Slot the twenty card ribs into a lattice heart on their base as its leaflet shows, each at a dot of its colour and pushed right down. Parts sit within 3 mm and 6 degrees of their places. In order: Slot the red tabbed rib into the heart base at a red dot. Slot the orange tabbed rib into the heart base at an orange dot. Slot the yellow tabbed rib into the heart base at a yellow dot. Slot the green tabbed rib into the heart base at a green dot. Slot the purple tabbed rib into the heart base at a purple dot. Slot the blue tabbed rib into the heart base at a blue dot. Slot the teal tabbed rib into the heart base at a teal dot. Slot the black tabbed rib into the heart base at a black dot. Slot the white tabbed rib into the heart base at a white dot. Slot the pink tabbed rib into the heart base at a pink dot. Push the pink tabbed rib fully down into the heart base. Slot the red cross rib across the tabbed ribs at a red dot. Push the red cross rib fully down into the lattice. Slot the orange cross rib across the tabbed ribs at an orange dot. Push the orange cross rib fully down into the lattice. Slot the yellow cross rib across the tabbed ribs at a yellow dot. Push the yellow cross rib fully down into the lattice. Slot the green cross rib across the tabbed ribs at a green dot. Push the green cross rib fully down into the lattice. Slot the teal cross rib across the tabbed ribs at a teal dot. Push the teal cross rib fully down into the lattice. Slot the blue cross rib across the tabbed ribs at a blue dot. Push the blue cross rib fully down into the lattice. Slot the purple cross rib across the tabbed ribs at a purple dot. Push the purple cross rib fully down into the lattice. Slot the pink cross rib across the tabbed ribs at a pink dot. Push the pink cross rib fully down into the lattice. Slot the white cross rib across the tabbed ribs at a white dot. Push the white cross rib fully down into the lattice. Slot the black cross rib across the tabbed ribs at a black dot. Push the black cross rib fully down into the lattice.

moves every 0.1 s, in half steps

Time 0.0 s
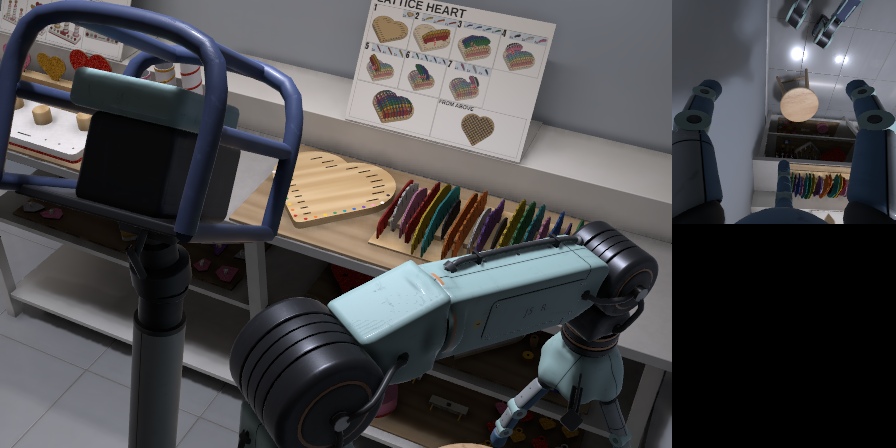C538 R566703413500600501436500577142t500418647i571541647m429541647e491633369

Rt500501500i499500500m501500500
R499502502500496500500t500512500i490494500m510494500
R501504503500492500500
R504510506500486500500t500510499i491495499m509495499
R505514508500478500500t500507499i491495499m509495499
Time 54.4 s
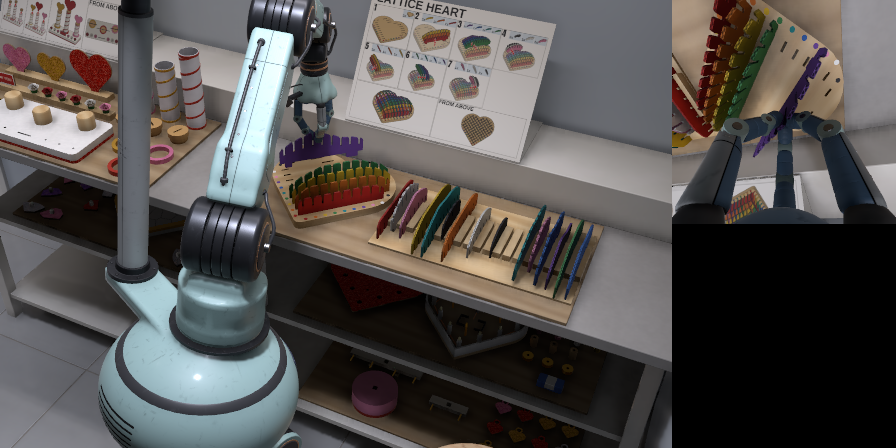C538 R488749652502600492468509594001t500490647i506505645m494505645e476650579

R500532500
R500520500
R500510500
hold
hold
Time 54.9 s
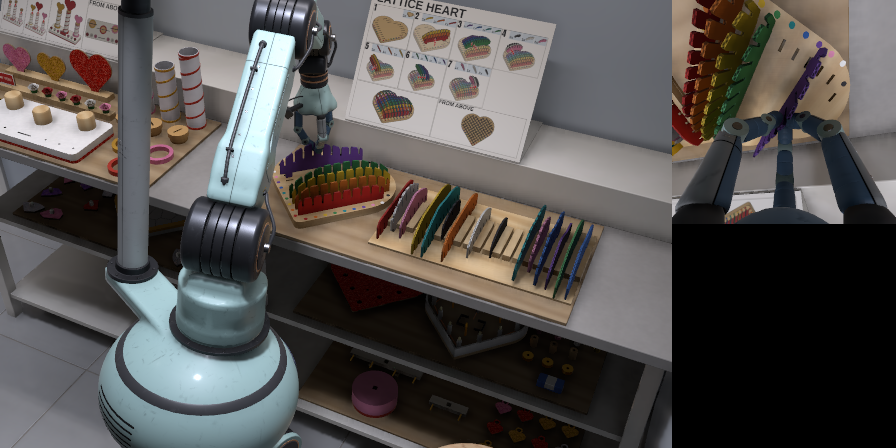C538 R488756651502600493468508594001t500490647i506505645m494505645e477652580

hold
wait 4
R501506498
R501514496501500498500
R501518498
R500516500
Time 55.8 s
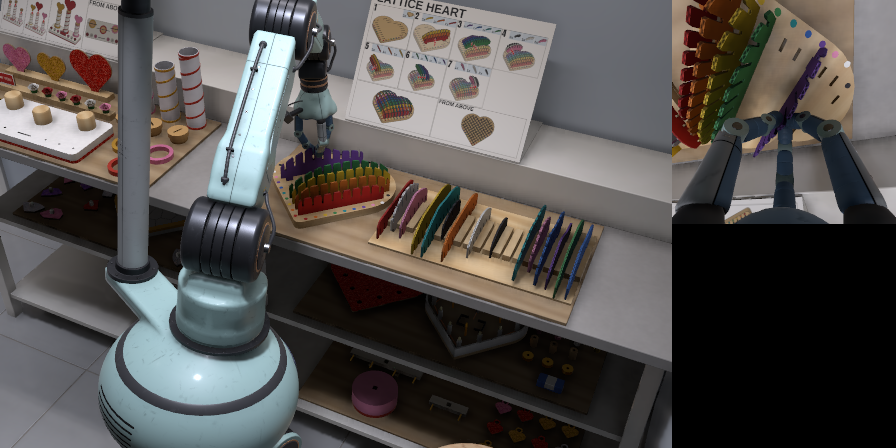C538 R488759651503600493468508594001t500490647i506505645m494505645e477652581

R500514500
R500512500
hold
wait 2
Rt500510495i491493494m508494495
Rt500504497i497497497m502497498
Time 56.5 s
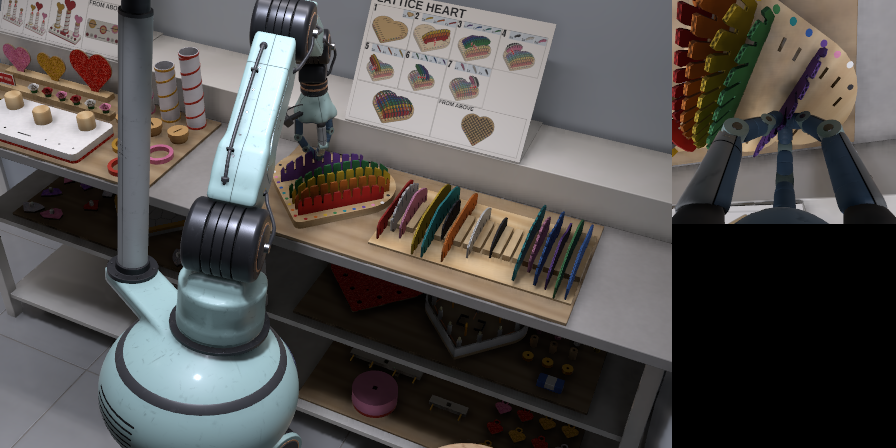C538 R488761651503600493468508594001t500490647i506505645m494505645e477654582

Rt500497500i505501501m495501501
Rt500495500i507503501m493502501
Rt500495500i508503502m492503502
Ri505502501m495502501
Rt500499500
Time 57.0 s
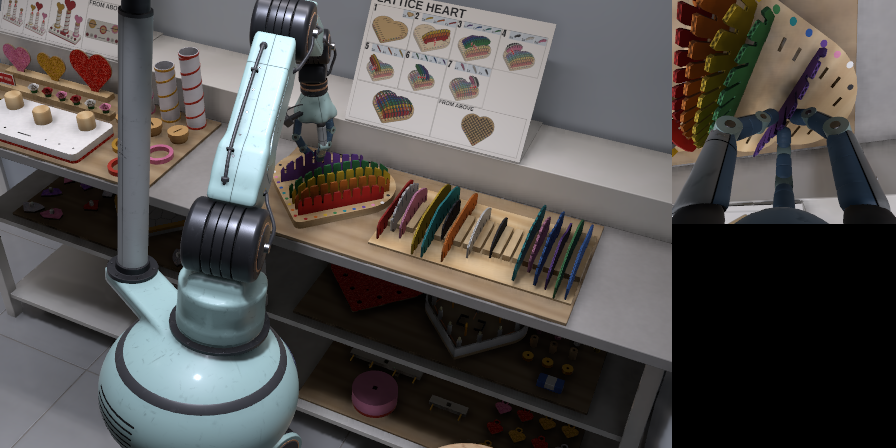C538 R488760651503600493468508594015t500484647i513508647m487508646e477653582

Rm501500500
R500492500m501500500
R500478500i499499500
R511462493500498500500
R530452482499494502500
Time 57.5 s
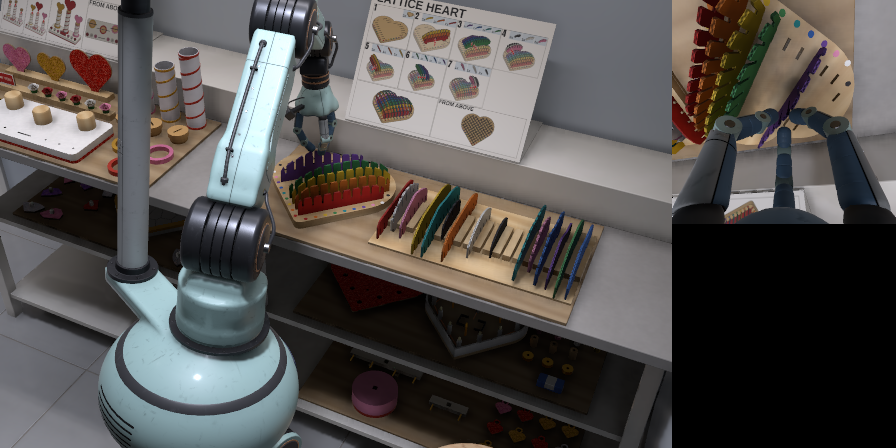C538 R489756651503600493467508594016t500484647i514508647m487508646e477651580

R553458467499490502500
R574478451501486503500
R586494442501482503500
R590500442501482503500
R590500442499482504500
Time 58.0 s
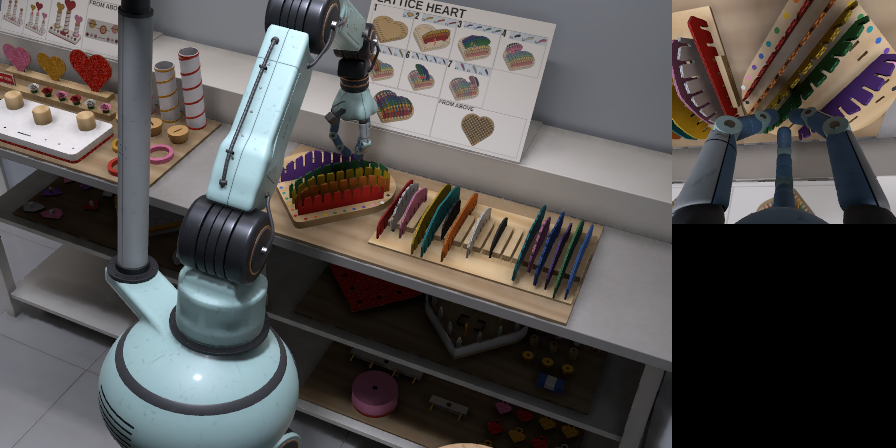C538 R511750636501600495453505588015t500484647i513508647m487508646e485644570

R590500442499482504500
R591500440501484503500
R588500441501484503500
R586498441499482502500
R588500441499482502500
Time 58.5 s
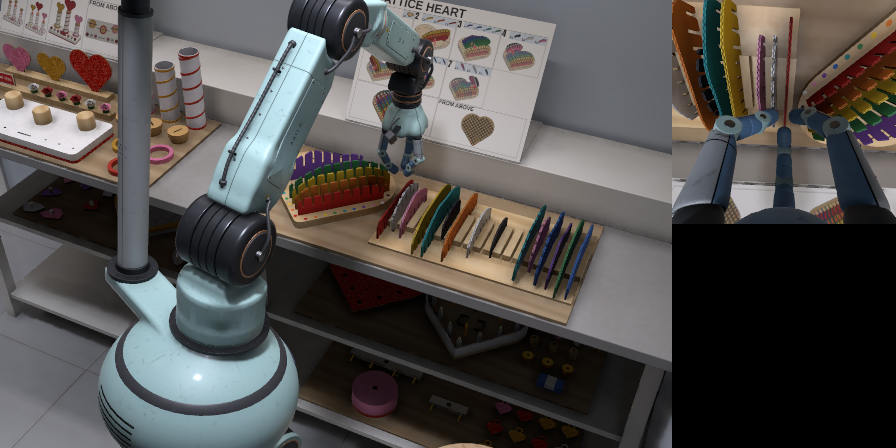C538 R536750620499600495439503579015t500484647i513508647m487508646e496642562

R588500443499484502500
R588500443499484502500
R588500443499482502500
R588500441499482504500
R588500443499484504500
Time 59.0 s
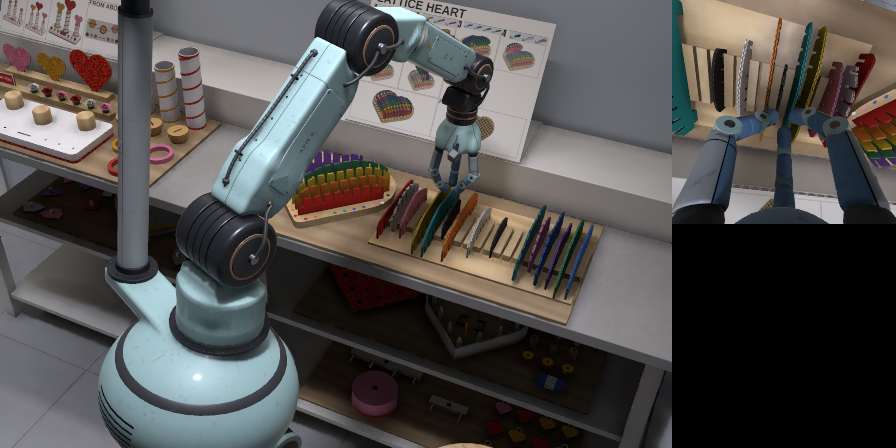C538 R561750604496600495427501568015t500484647i513508647m487508646e507645556

R588500443499484502500
R590500442499482502500
R588500443501482503500
R588500441499484502500
R588500441499484502500
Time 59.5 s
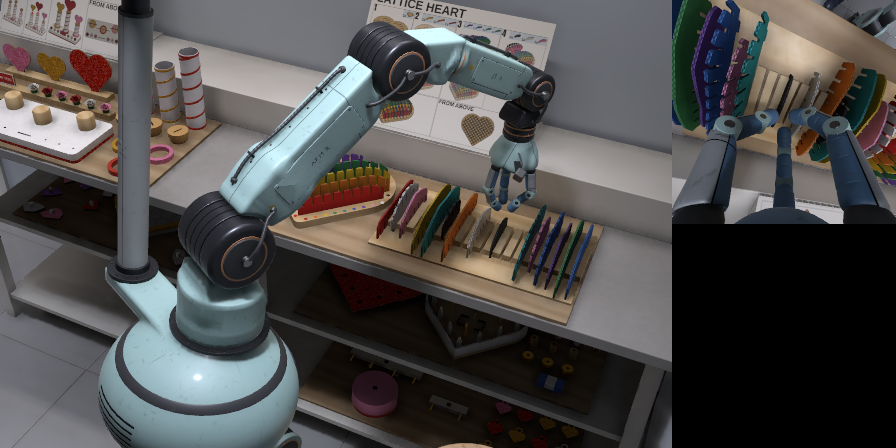C538 R585750588494600494416499555015t500484647i513508647m487508646e519653550

R588500443499484502500
R582500447499484502500
R567504457499486502500
R545512472499492502500
R526514482498496499500
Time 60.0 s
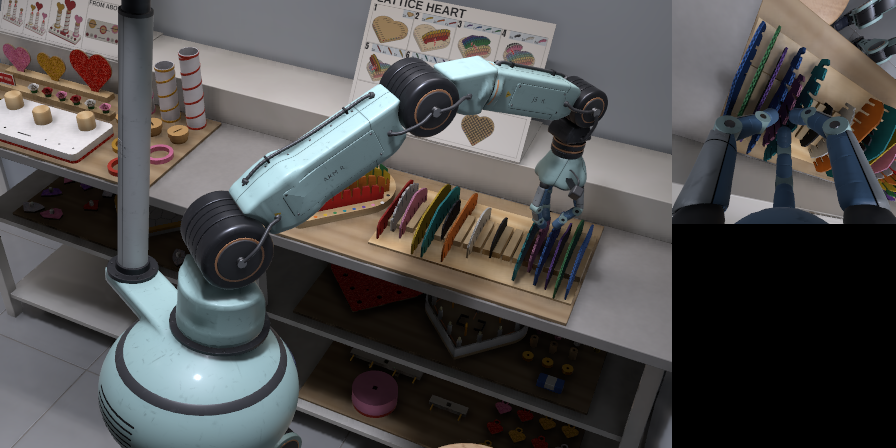C538 R603752577492599493411497545015t500484647i513508647m487508646e531667546

R511514493
R503508499
hold
hold
hold
R499512502500498500500
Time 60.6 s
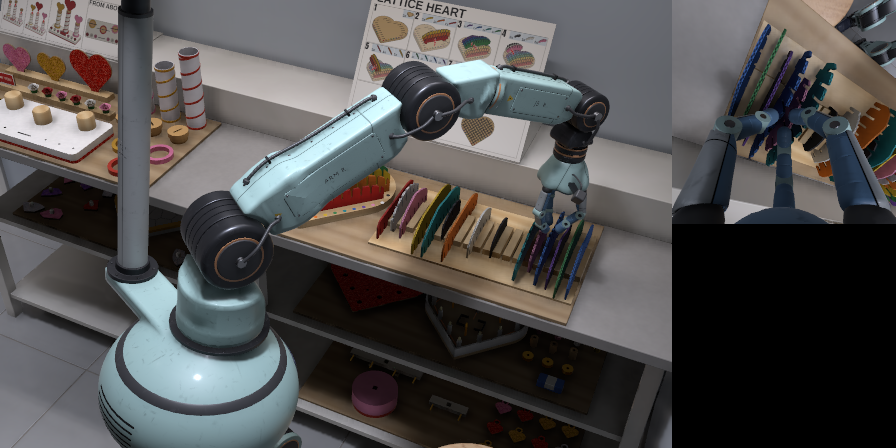C538 R604753576493599492410497544015t500484647i513508647m487508646e532668546

R499522502
R500526500
R500524500
R500516500
R500510500
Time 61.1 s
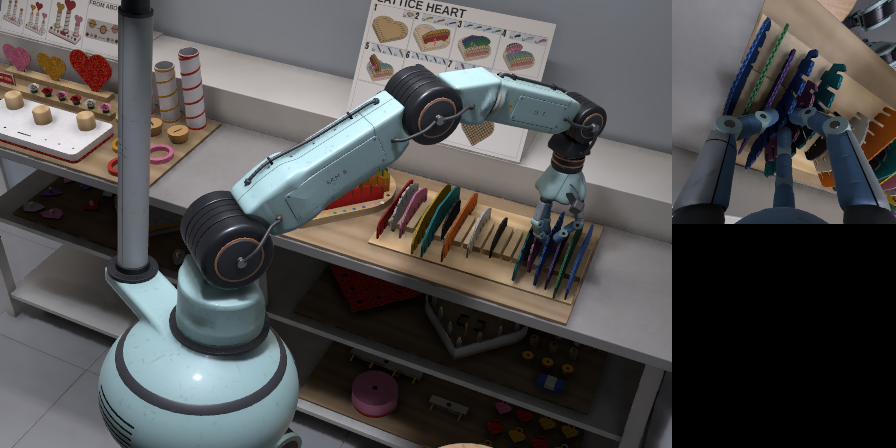C538 R604759577493599492410497544015t500484647i513508647m487508646e533670546

hold
R500502500
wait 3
Rt500505500i495497500m504497500
hold
Rt500505500i495497500m504497500
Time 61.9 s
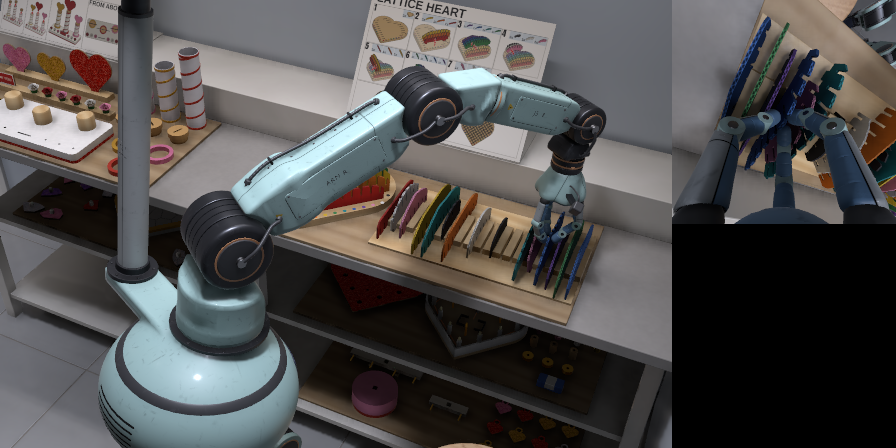C538 R604759577493599492410497544009t500487647i510506647m489506647e533671546

Rt500501500i495497500m505497500
Rt500502499i497498498m502499499
Rt500507497i492495495m507496496
Rt500511494i489493492m510493493
Rt500512493i489492492m511492492
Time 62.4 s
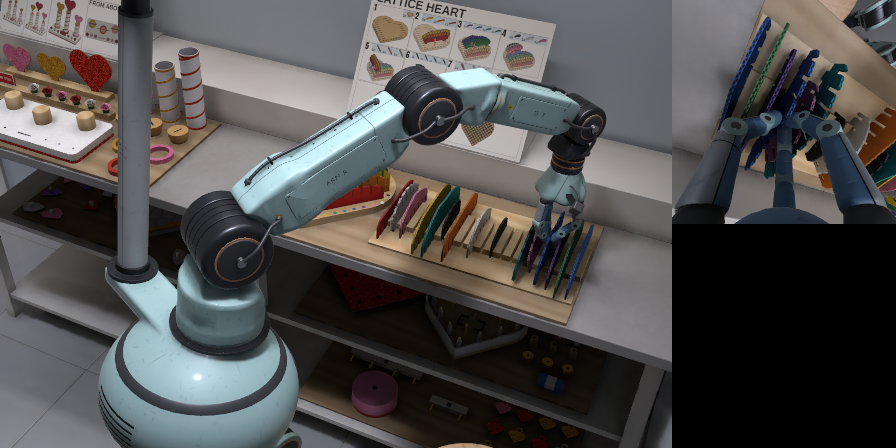C538 R604759577493599492410497544002t500489647i506505646m493505646e533671546

R500494500t500512494i489491493
R500480500
R500460500t500511495i490491493
R500436500
R494418504500502500500
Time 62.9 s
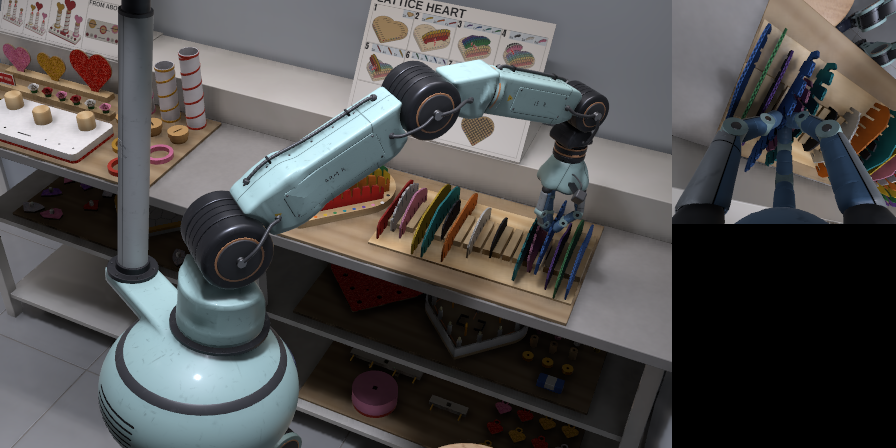C538 R604751577494599492410498544001t500489646i506504646m493505645e532667546

R483412511499504502500
R462426522500508500500i488492492m511493493
R436454540498512499500
R417480550498516499500
R414494553498516499500
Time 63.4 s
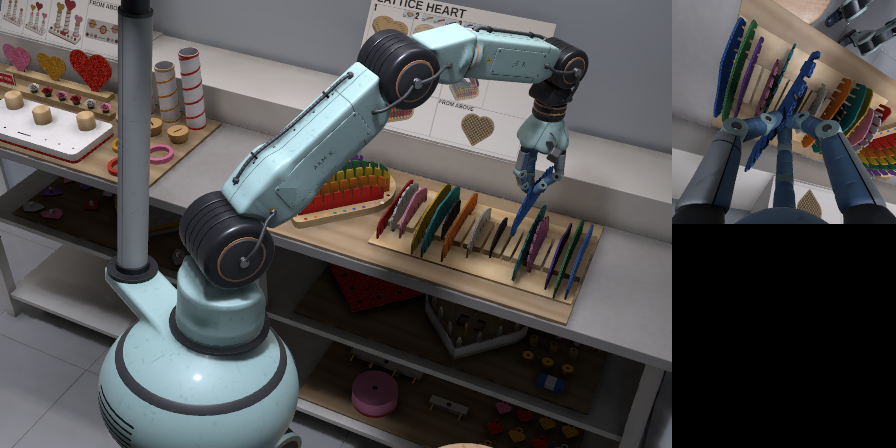C538 R590735585494599492415499552001t500490646i506505646m494505645e521653547

R413500555498516499500
R413500555500518500500
R411500556500518500500
R411500554498518499500
R411500554498518499500
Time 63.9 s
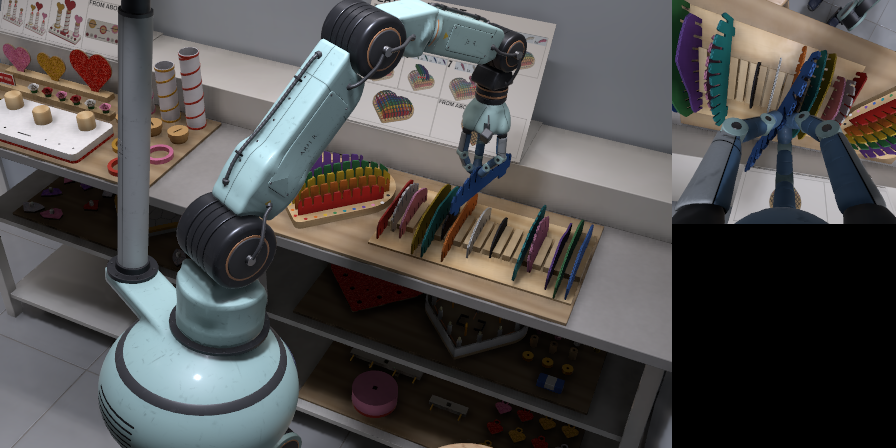C538 R566735599494599492424501565001t500490646i506505646m494505645e508643551

R413498555500518500500
R413500555500516500500
R413500555498516499500
R414500553498518499500
R414500553500518500500
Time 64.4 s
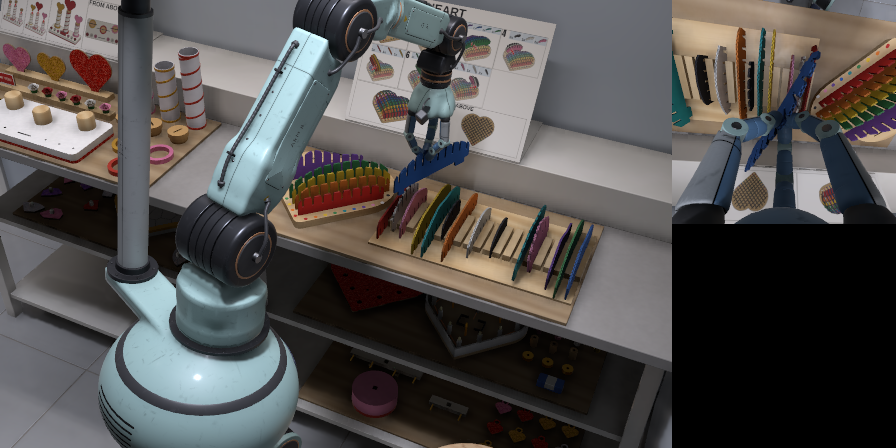C538 R542735614494599491436503577001t500490646i506505646m494505645e497639556

R414500553500516500500
R413500555500516500500
R413500555500518500500
R413500555497518501500
R413500555497518501500
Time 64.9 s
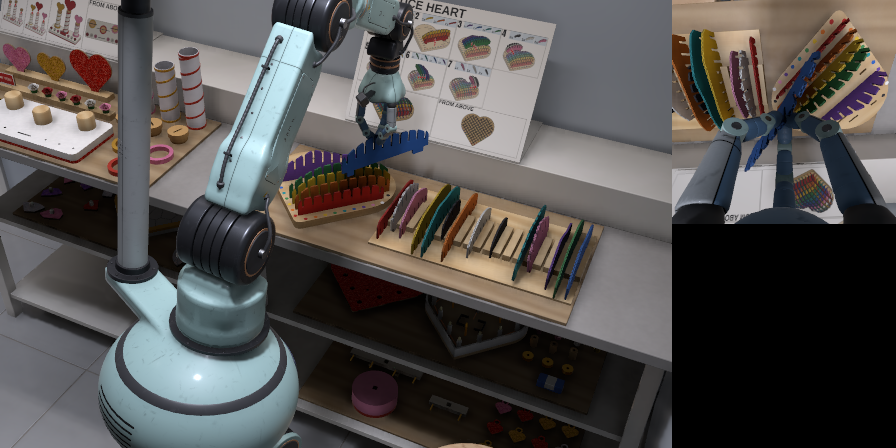C538 R518735629493599491450504586001t500490646i506505646m494505645e489639562

R413500555500518500500
R412502552500516500500
R414504553500516500500
R427518547500514500500
R444542535499510502500
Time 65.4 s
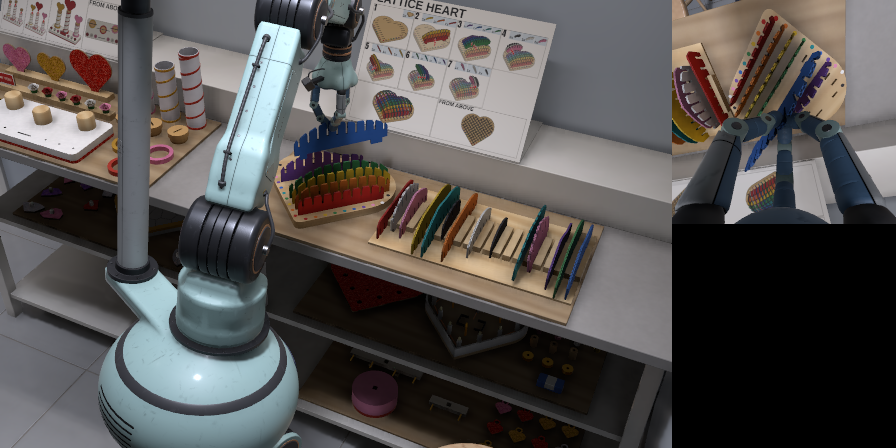C538 R494737643493599491464506593001t500490646i506505646m494505645e481642570

R467560520499506502500
R488566508500504500500
R497560501
R500548500
R500530500
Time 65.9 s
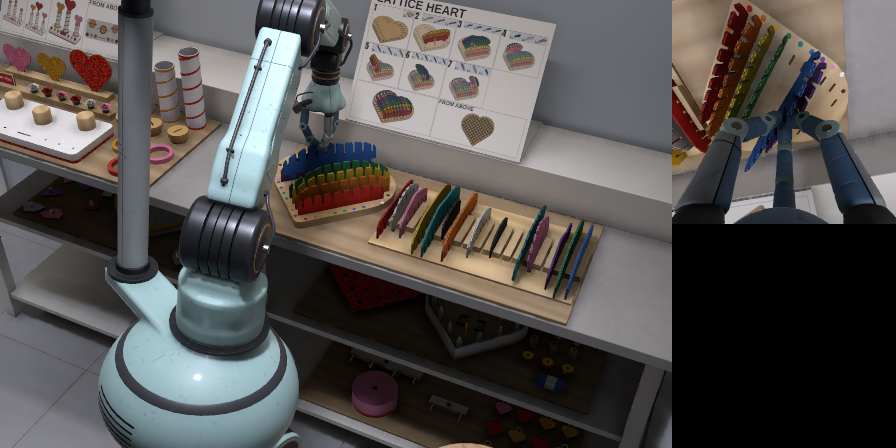C538 R490752646492599491467506594001t500490646i506505646m494505645e480649577

R500518500
R500510500
hold
hold
hold
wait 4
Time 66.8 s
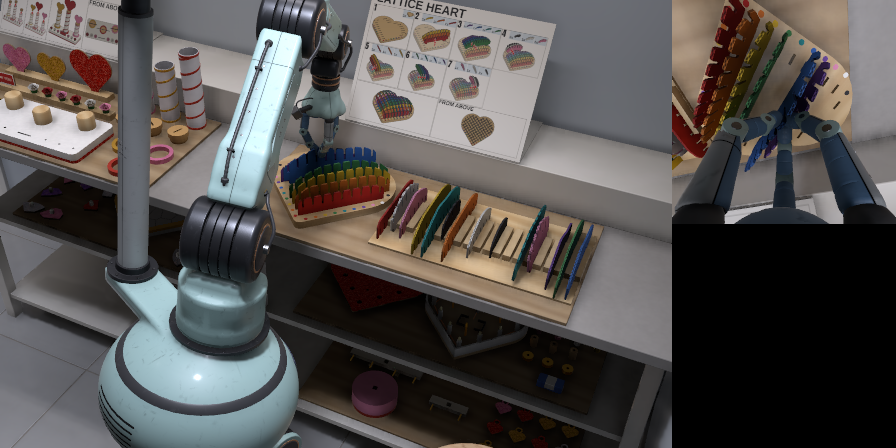C538 R490755646492599491467506594001t500490646i506505646m494505645e481650577

R500504500501500503500
R500510500503500503500
R502514501
R500518500
R500516500
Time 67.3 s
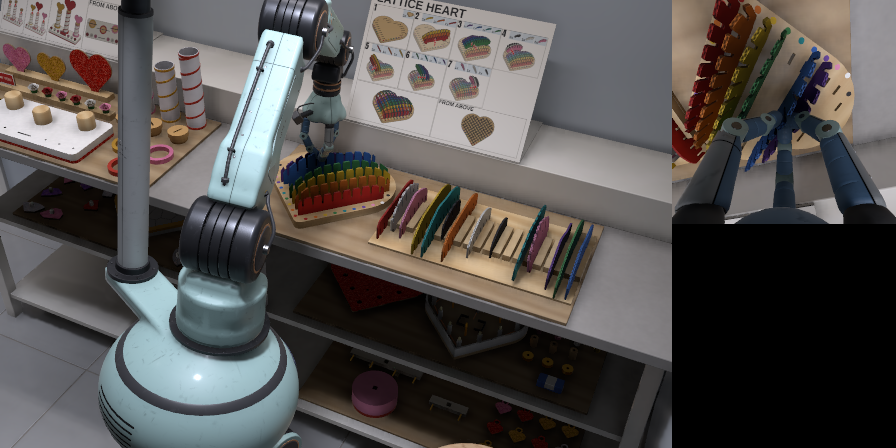C538 R490758646490599492467504594001t500490646i506505646m494505645e481651578

R500512500
hold
Ri489491492m511492493
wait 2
Rt500506497i494495496m506496496
Rt500501500i499500500m500501500
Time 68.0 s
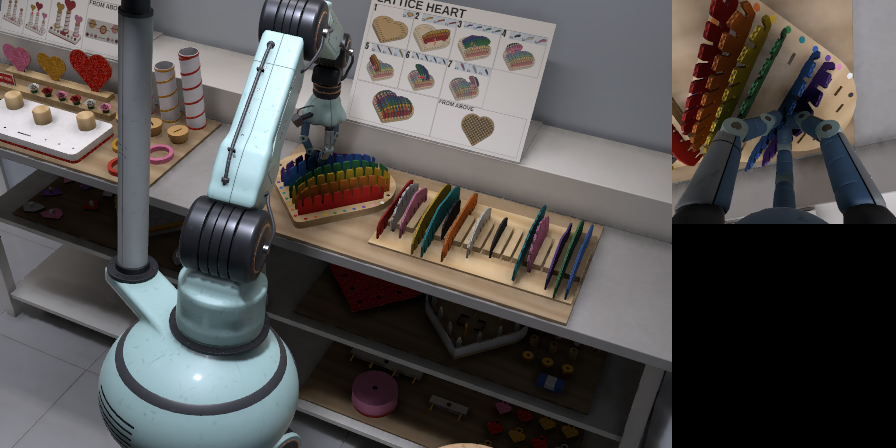C538 R490759646490599492467504594002t500489647i506505646m493505646e481651578

Rt500498500i502501500m498501500
Rt500496500i504502500m496502500
Rt500496499
hold
Rt500499500i504501500m498501500
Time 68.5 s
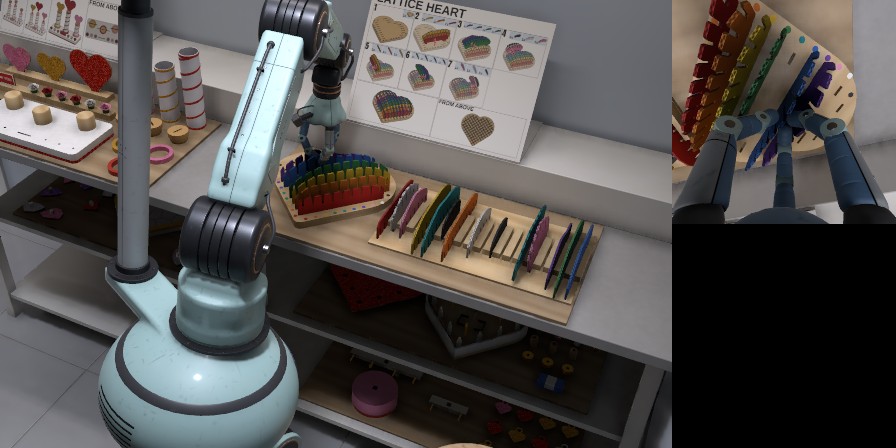C538 R490759646490599492467504594011t500484646i510507646m489507646e481651578

Rm498501500
R500492500m498500501
R500478500i502501501m498500501
R511466493500496500500
R531458480500492500500
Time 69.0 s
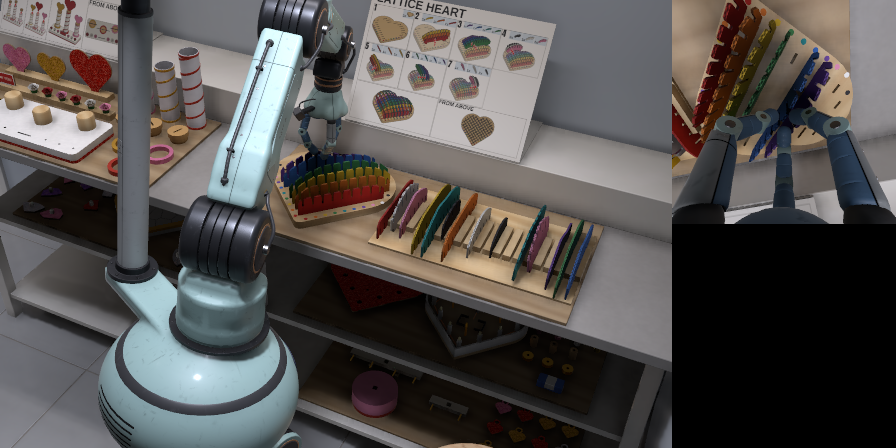C538 R492754645491599492465504594015t500484647i513508647m487508646e481649577

R556464463501488498500
R573482453501484498500
R585496444499482497500
R587500445500480496500
R585500444501480496500
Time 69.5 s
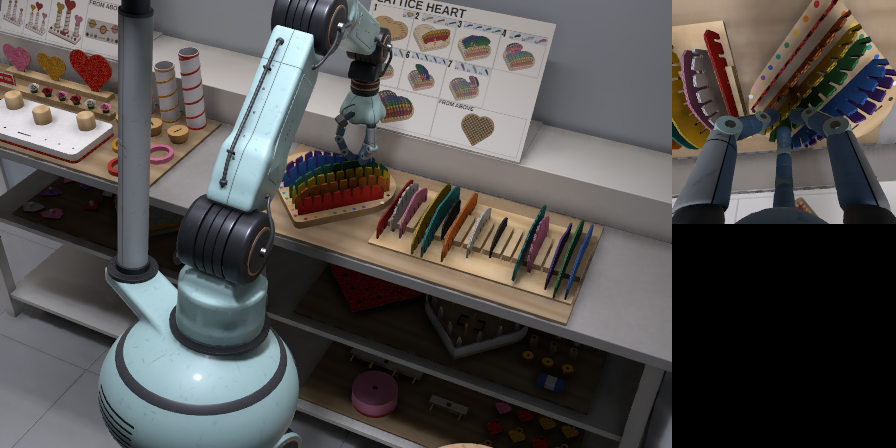C538 R511750633494599492452504588015t500484647i513508647m487508646e488644568

R586500442501482498500
R586500442499482497500
R585500444500480496500
R585500444501480496500
R585500444501482496500
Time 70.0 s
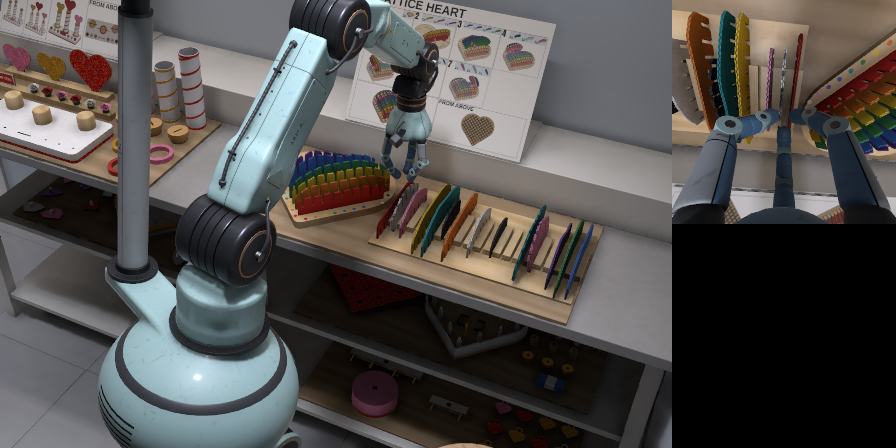C538 R537750616498600493436504576015t500484647i513508647m487508646e497642560

R587500445501482496500
R587500445501482496500
R586502442501482496500
R586502442501480498500
R585500444501480498500
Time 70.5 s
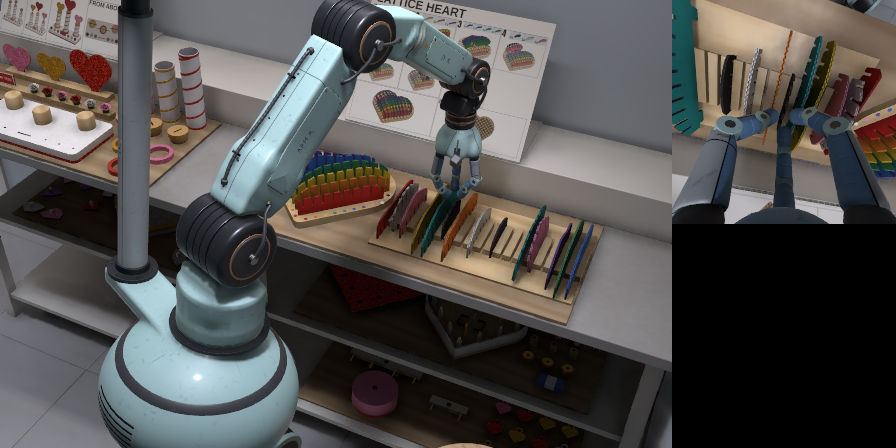C538 R561751600501600494423504563015t500484647i513508647m487508646e506643554

R587500445501482496500
R588500443501482496500
R588500441501480496500
R582500445501482496500
R579500449503484497500
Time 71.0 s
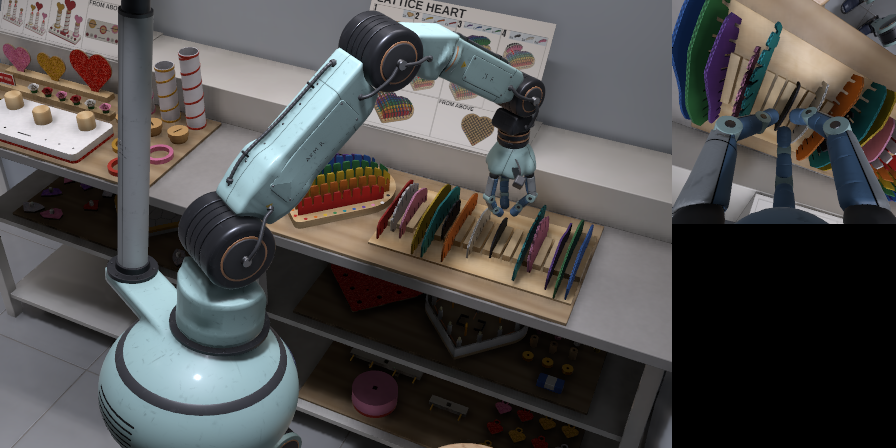C538 R585751585504600497413505549015t500484647i513508647m487508646e516648548

R562504459503486499500
R543512471501490498500
R525516484
R508514495
R503508499
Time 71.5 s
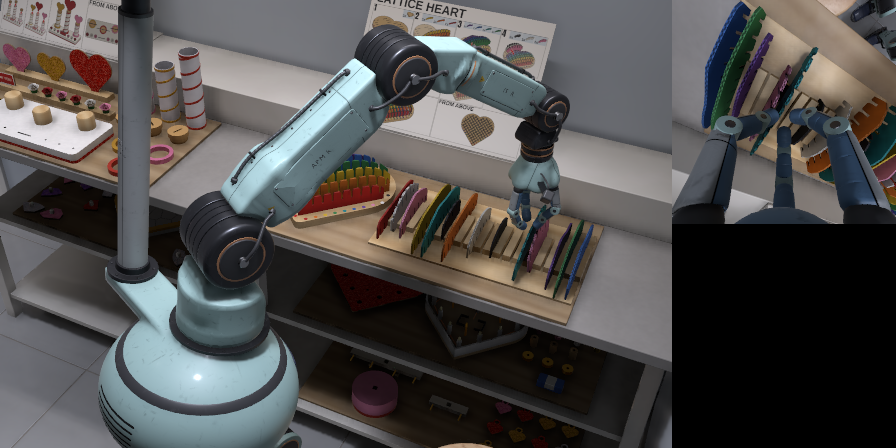C538 R594753580505600498410506544015t500484647i513508647m487508646e522652545

hold
hold
R498500499500498500500
hold
hold
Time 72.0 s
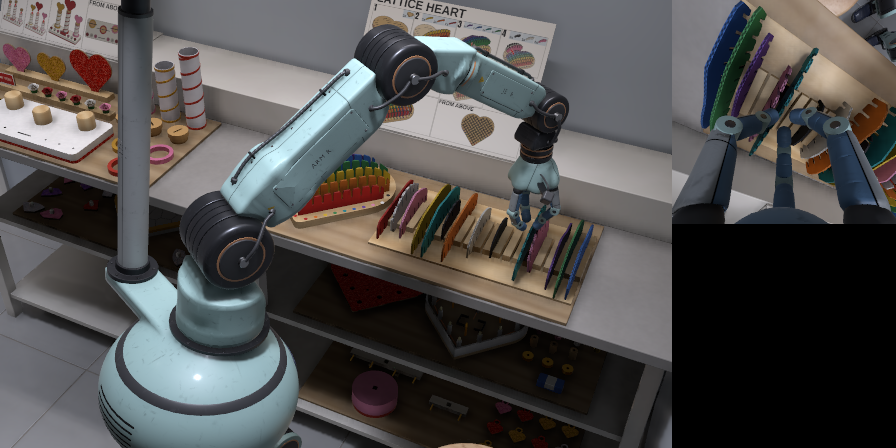C538 R593754580505600498410506543015t500484647i513508647m487508646e521652545

R500506500
R502514501
R500518500
R500518500
R500514500
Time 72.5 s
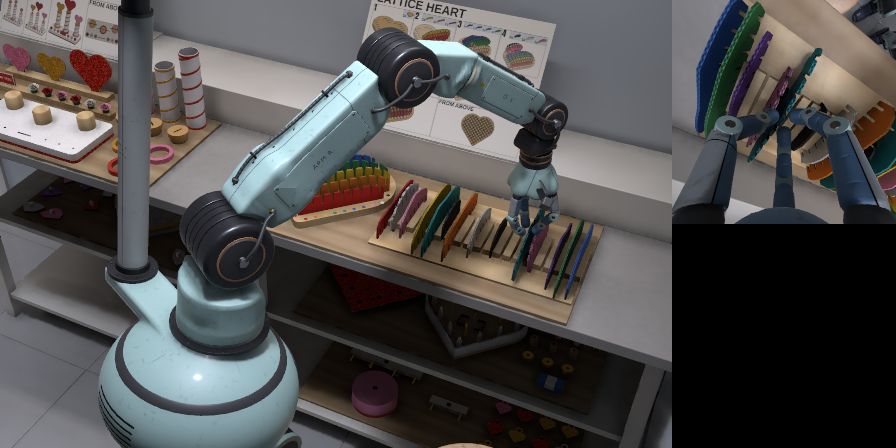C538 R594757580505600498410506543015t500485646i513508647m487508646e522654546

R498508499
hold
hold
Rt500499501
hold
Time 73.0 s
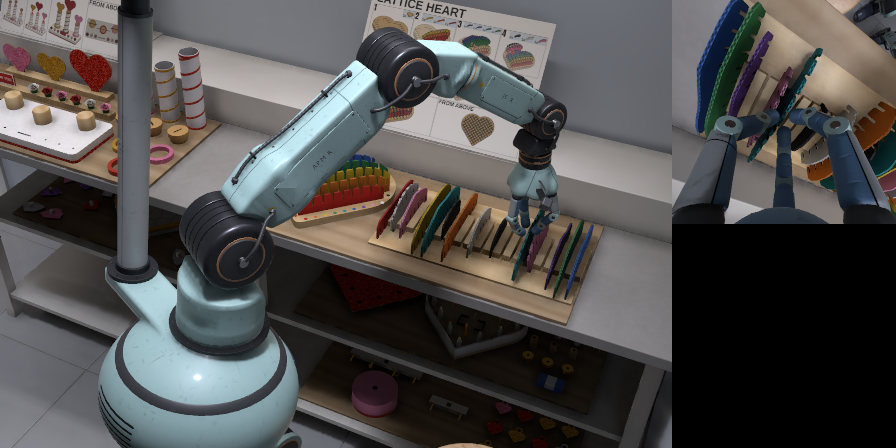C538 R594757580506600498410506543014t500485646i513508647m487508646e522653546

Rt500498501
hold
hold
R500500500
R500494500
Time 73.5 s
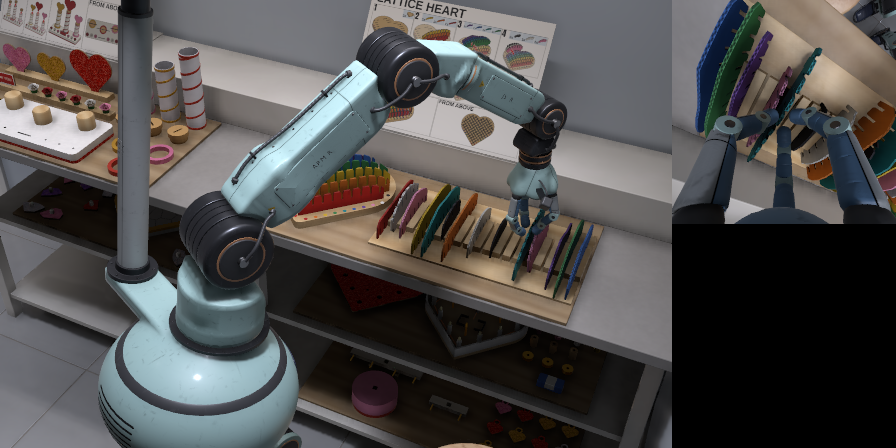C538 R594757580506600498410506543015t500484647i513508647m487508646e522653546

R500486500
R500482500
R500486500t500501500
R502492501
hold
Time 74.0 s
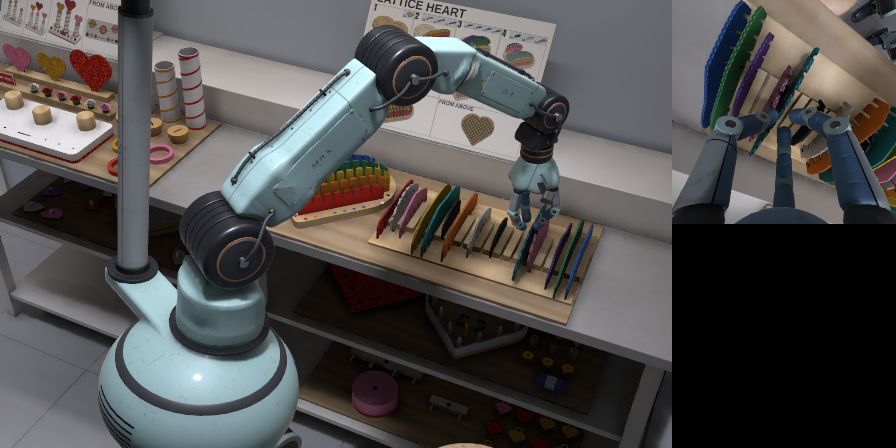C538 R594754580505600498410506543015t500484647i513508647m487508646e522652545

hold
hold
R501506498500502500500
R503512499
R502516501
R500514500
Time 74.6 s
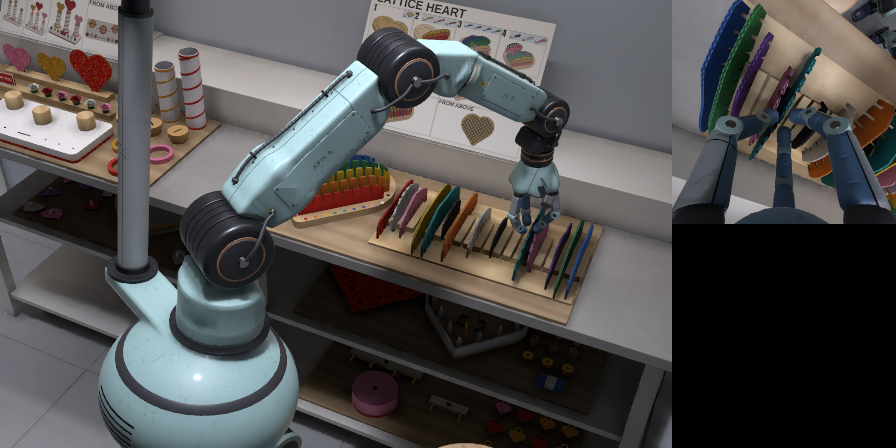C538 R594756580505600498410506544015t500484647i513508647m487508646e522653545

R498510499
R498506499
hold
R499504502
Rt500499500
hold
Rt500499500
hold
Rt500504500i495497500m504498500
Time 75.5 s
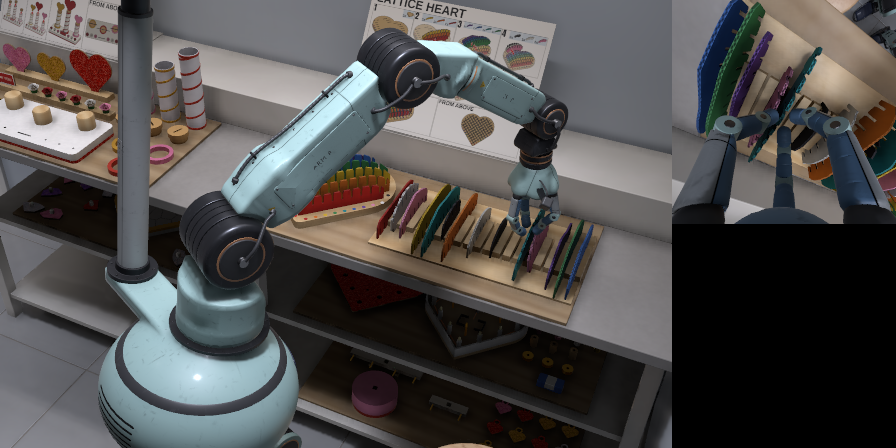C538 R594757580506600498410506544015t500485646i513508647m487508646e523654546

hold
Rt500505500i495497499m504497500
R498504499t500505500i495497499m504497500
Rt500499500i499499500m502498500
Rt500504498i495496497m505497497
Rt500508495i490493493m510494493
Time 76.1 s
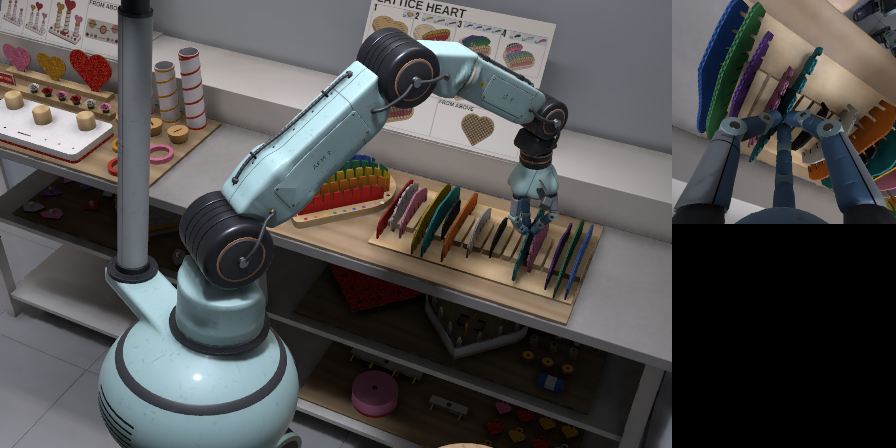C538 R594757580506600498410506544005t500488647i508505647m491505647e522654546

Rt500512494i487492491m513492491
R500500500i489493493m510493493
R500486500i490493494
R500470500t500510495i489492493m511493493
R500444500
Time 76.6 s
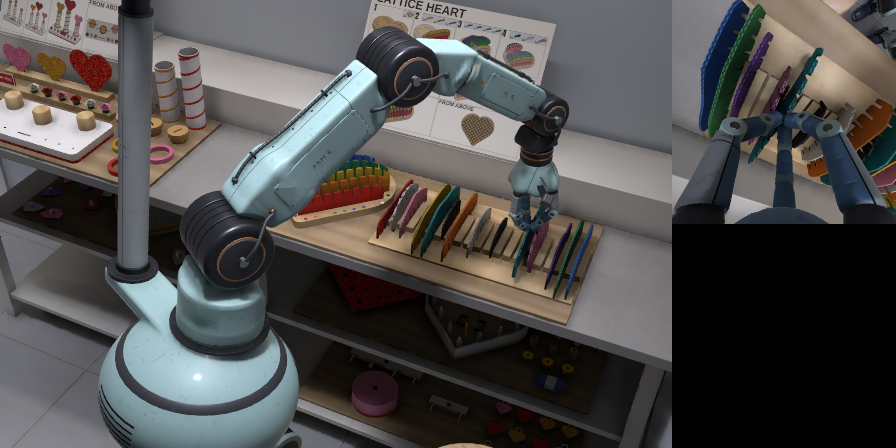C538 R594754580505600498410506544001t500489646i506505645m494505645e522653545

R497420501
R483412511500504500500
R464418523500510500500
R439448537499514502500
R419478551499518502500
